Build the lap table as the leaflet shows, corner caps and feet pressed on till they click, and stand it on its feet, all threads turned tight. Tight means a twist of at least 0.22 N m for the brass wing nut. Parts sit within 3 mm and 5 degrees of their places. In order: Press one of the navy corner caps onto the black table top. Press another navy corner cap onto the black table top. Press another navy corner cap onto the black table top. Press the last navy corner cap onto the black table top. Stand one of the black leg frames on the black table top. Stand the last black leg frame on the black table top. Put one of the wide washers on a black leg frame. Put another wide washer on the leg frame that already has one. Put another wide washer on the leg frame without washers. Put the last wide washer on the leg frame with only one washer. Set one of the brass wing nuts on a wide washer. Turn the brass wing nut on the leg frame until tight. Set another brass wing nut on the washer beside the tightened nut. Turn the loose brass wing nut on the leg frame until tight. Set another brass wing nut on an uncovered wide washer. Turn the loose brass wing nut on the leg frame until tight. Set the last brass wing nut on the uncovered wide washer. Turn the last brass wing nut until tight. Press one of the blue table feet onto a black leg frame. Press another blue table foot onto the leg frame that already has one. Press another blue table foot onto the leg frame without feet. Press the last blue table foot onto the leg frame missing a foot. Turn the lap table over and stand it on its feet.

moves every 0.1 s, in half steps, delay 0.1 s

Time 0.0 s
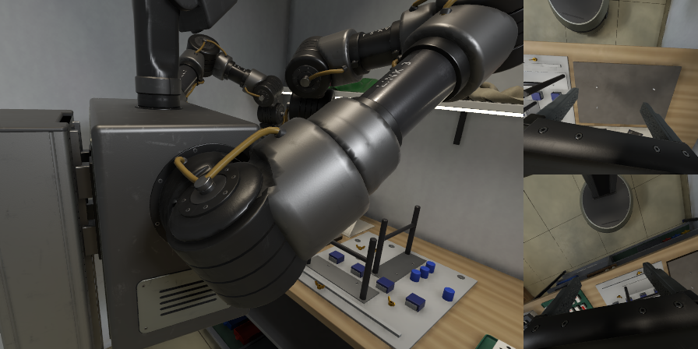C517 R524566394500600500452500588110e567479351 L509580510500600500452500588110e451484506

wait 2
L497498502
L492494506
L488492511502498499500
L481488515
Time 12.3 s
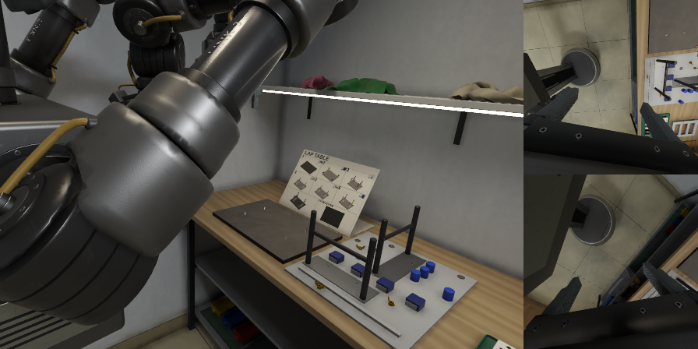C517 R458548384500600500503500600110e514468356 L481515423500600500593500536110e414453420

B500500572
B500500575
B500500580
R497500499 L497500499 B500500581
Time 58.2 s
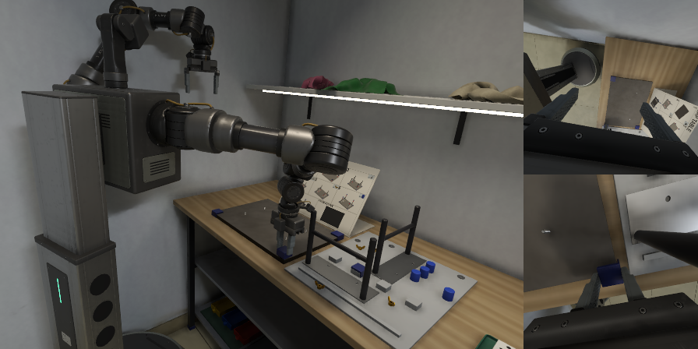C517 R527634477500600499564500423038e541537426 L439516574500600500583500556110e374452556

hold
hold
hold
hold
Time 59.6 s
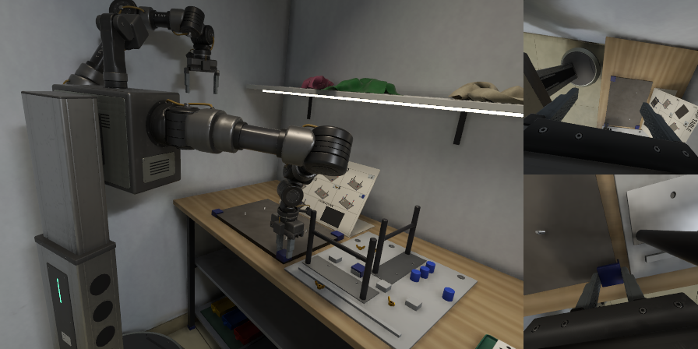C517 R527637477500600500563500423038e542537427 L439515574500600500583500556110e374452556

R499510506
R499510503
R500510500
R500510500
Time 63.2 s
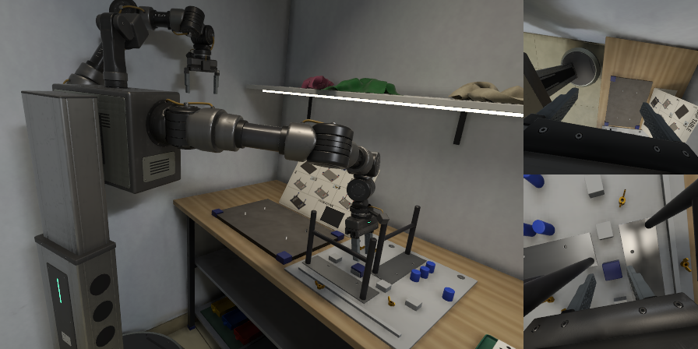C517 R587628463513598484423500436056e543535432 L439516574500600500583500556110e374452557

hold
hold
hold
R498512501
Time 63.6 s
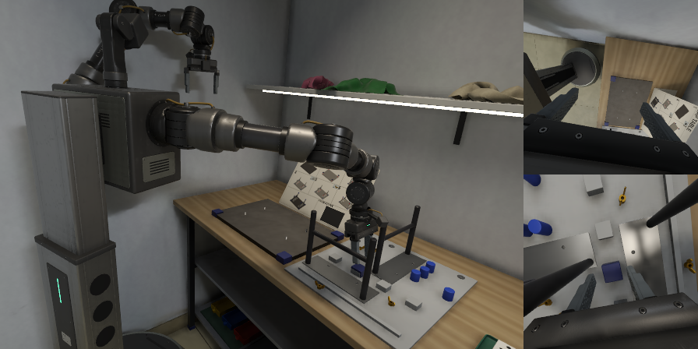C517 R587629463513598484423500437056e543536432 L439515574500600500583500556110e374452557

R497526502
R497534502
R498532501500500500492
R500522500
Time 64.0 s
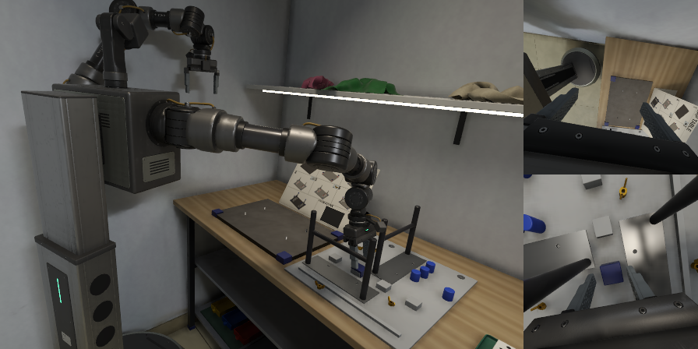C517 R587635463513598484423500437056e544537434 L439515574500600500583500556110e374452557

R500514500
hold
hold
hold
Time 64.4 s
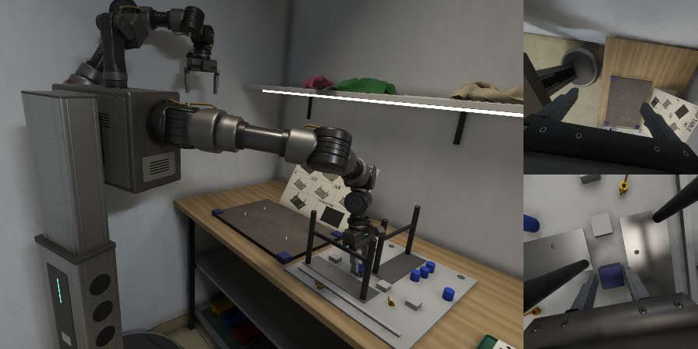C517 R587638463513598484423500437048e544539435 L439515574500600500583500556110e374452557

R498500501500500500460
R498500501500500500460
R500500500500500500490
R500500500500500500490
R500500500500500500490
hold
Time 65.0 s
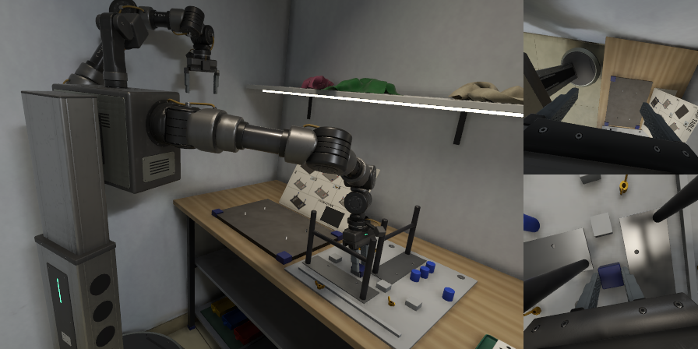C517 R587637463513598484423500437038e544539435 L439515574500600500583500556110e374452557

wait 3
R500490500
R500482500
R499478498
R497476499
R498476504500498500500
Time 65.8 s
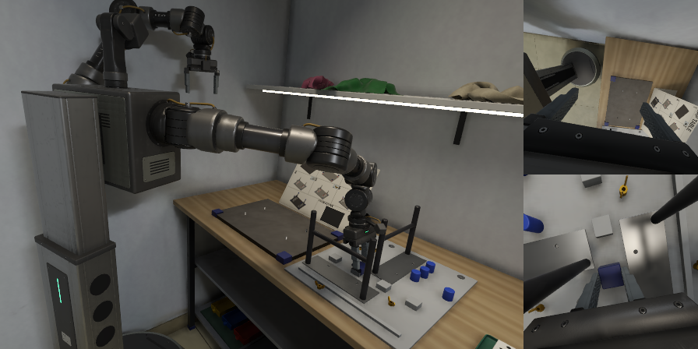C517 R587635463513598484423500437038e544538434 L439515574500600500583500556110e374452557

R497480509500496500500e502486499
R495484513500494500500
R491488518500492500500
R489492520499492503500
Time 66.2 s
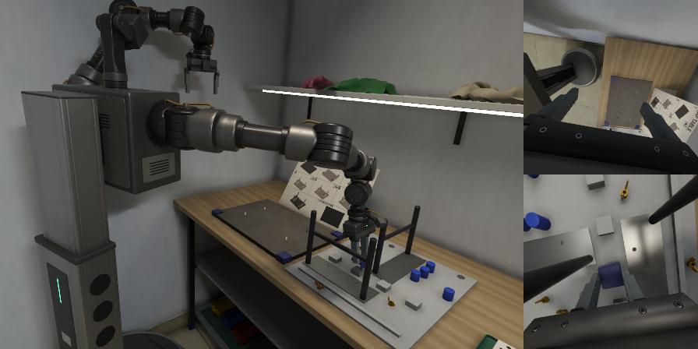C517 R586630465514598485424500435038e544535433 L439516574500600500583500556110e374452556

R489496522499492503500
R488496525498492501500
R486498529500490500500
R479498544501486502500
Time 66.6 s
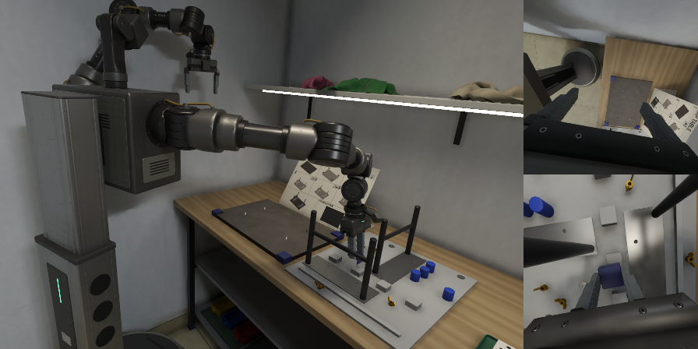C517 R584629469513598485428499430038e544535436 L439515574500600500583500556110e374452556

R471500559499482503500
R459500585498474504500
R449500606499468506500
R441498619499464506500
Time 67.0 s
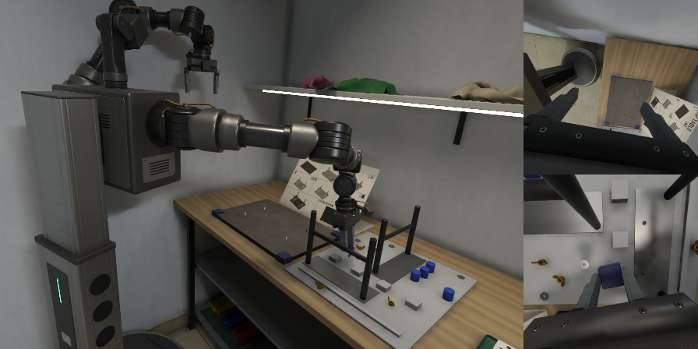C517 R578629481514598486438498421038e545535443 L439515574500600500583500556110e374452556

R440498620499464503500
R440496620499464503500e497494594
R440496617499464503500e492492598
R440498617499464503500e485492601
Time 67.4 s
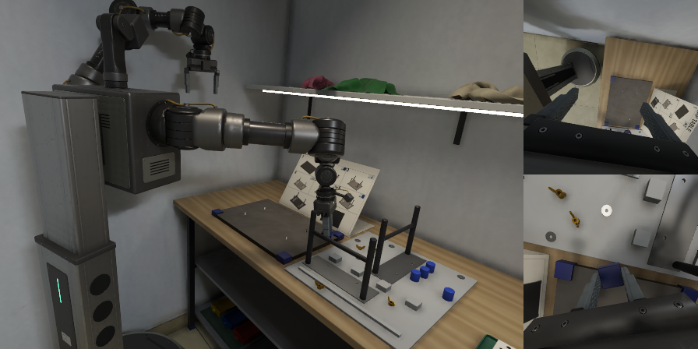C517 R567629507514598489461495408038e546535461 L439515574500600500583500556110e374452556

R440500617499464503500e481500603
R440500617501466502500
R440498617501466502500
R440496617501464502500
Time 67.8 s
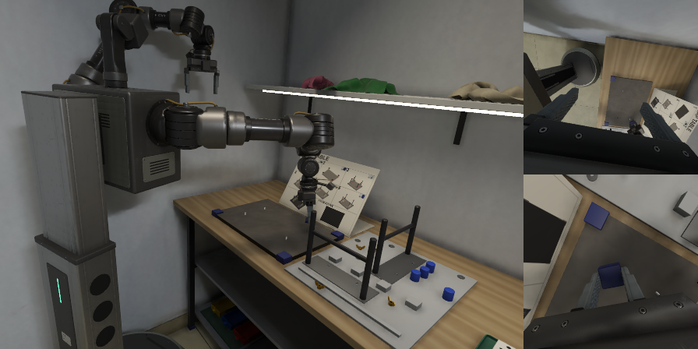C517 R555629531515599492486495401038e543534483 L439516574500600500583500556110e374452556

R438496618501464502500
R437498617503466501500
R437498619503466501500
R439500615502464499500
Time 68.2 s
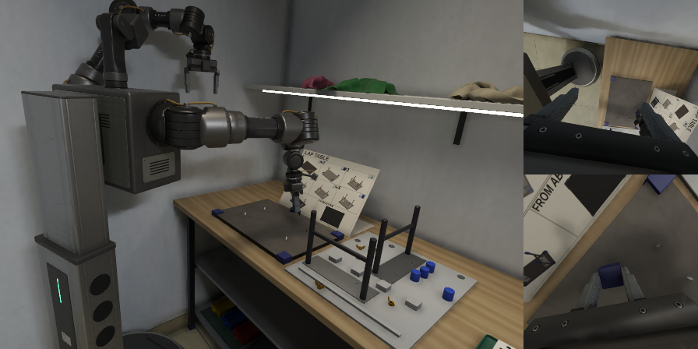C517 R542628556515599497512495401038e534535504 L439515574500600500583500556110e374452556

R439500615503464498500e426498593
R437498617505464497500
R436496618506466498500
R436496615506466498500
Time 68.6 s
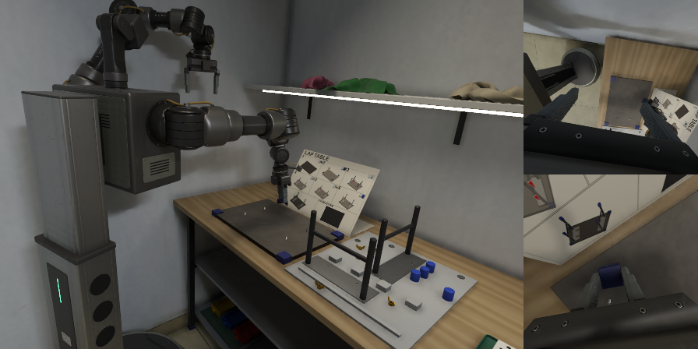C517 R530628581516599503537497407038e518535524 L439516574500600500583500556110e374452556

R438498611508466497500
R449506591508470497500
R462516565505476497500
R481524535503484498500
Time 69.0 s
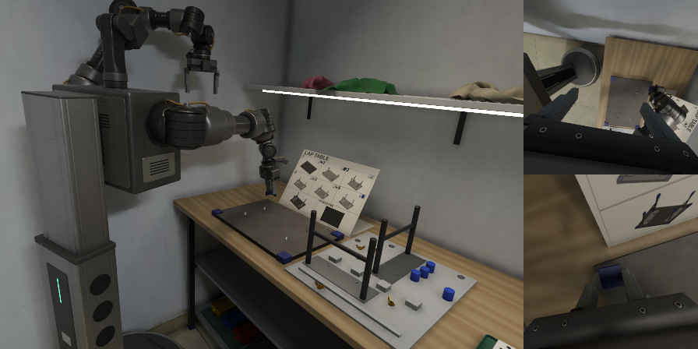C517 R517628604516598511558500418038e498539539 L438516574500600500583500556110e374452556

R495526513
R501520502
R500512500
hold
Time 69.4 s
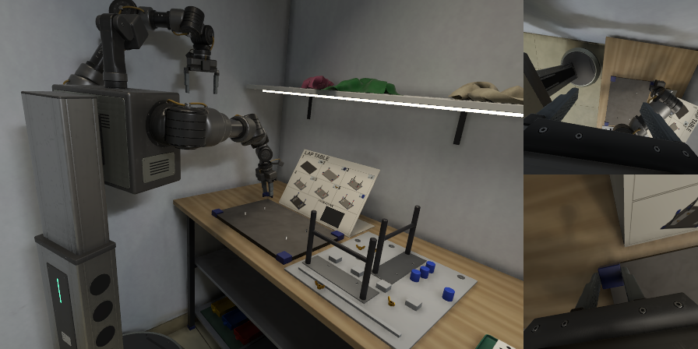C517 R515633609516598513564500423038e490545542 L439515574500600500583500556110e374452556

hold
hold
R502500499
hold
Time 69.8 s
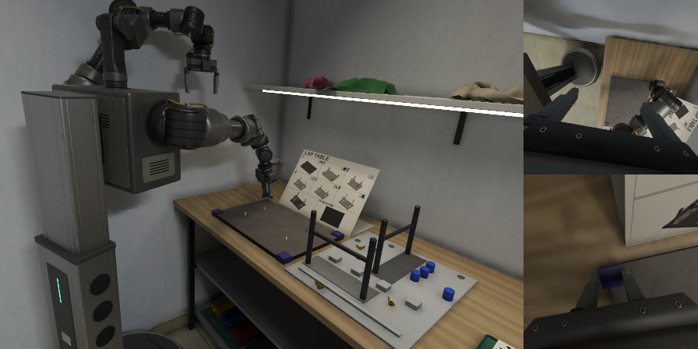C517 R515634609516598513563500423038e490546542 L438515574500600500583500556110e374452556

hold
hold
R500502500500498500500
R502506499
R503510498500498500500
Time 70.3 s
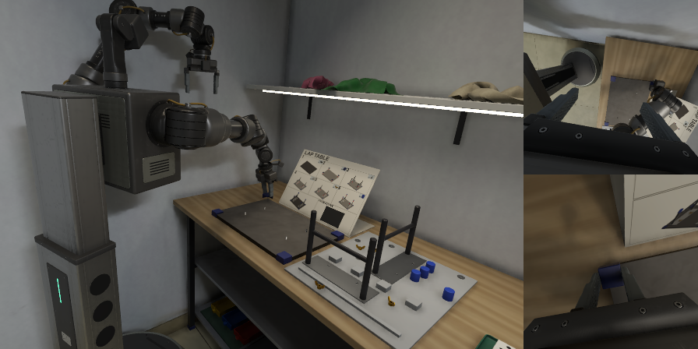C517 R515634609516598513564500423038e490546542 L438515574500600500583500556110e374452556

R503512498
R502510499
R499510498
R499510498
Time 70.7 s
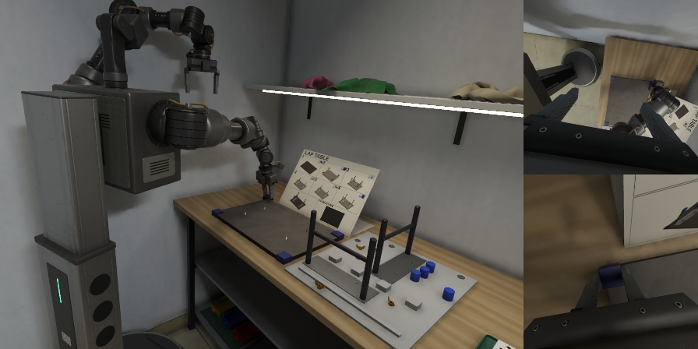C517 R516636608516598513564500424038e489548542 L439515574500600500583500556110e374452556

R499510496
R498508494
R499510496
R501512497
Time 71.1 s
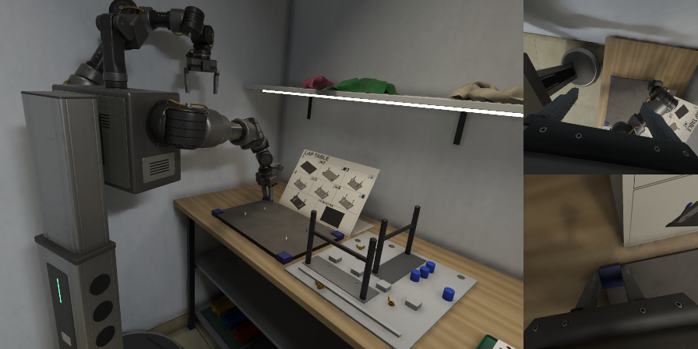C517 R515638607516598513564500423038e490548542 L438515574500600500583500556110e374452556

R502512499
R500514500
R500520500
R500524500
